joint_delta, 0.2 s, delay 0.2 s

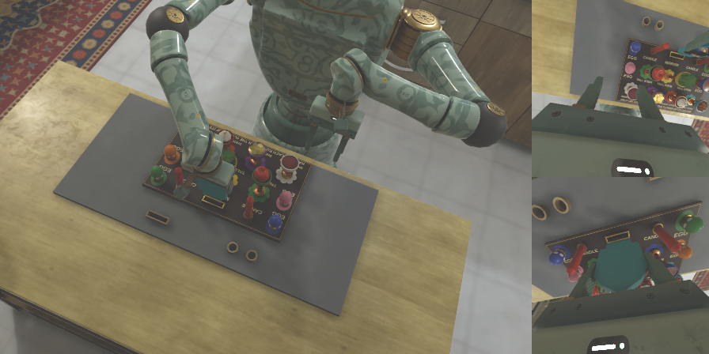R joints 114 10 -116 62 -91 101 15, 577 -83 151, -22 -1 -98, -1 -100 1, 79. L joints 111 41 -80 128 128 -120 -53, 448 139 263, 29 0 -96, -1 -100 0, 60. Torso joints 226. Base. Camera 1063 163 1096, -50 -12 -86, -38 92 9

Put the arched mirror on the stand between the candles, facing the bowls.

R478500499501494475514496 B500500500
